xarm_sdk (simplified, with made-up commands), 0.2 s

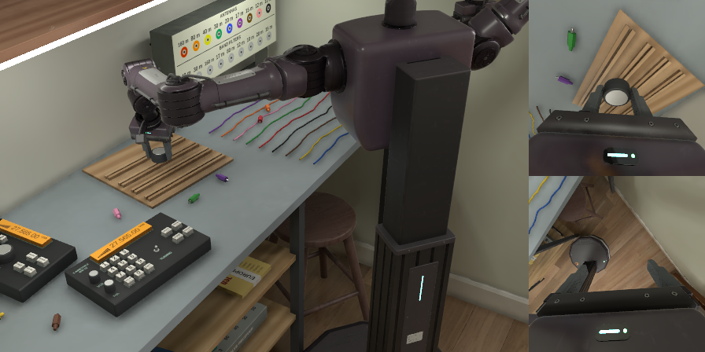R 325 -393 329, 0 0 -100, 0 -100 0, 110. L 375 543 115, 24 -14 -96, 50 87 0, 49. Base. Camera -1244 736 1038, 81 -25 -53, -31 -95 -3
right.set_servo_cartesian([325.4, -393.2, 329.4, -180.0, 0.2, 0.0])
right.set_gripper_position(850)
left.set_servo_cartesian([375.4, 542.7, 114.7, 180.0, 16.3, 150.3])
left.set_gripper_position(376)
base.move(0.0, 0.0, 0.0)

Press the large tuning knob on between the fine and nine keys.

right.set_servo_cartesian([325.6, -393.2, 329.3, -179.9, 0.2, 0.0])
left.set_servo_cartesian([311.0, 557.1, 113.7, 180.1, 16.3, 148.8])
left.set_gripper_position(300)
base.move(0.0, -0.1, 0.0)
